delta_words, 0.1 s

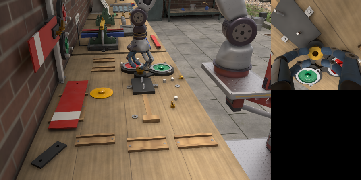R 19 460 1116, 1 100 0, -82 1 57, 27, tips 18 -23 131, 18 20 131, -18 21 130, -18 -21 131. Base. Camera 522, 0 47 88, 100 1 0

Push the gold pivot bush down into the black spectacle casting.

R down 2 close 7t500503500i500495500m500495500r500505500 B500500500
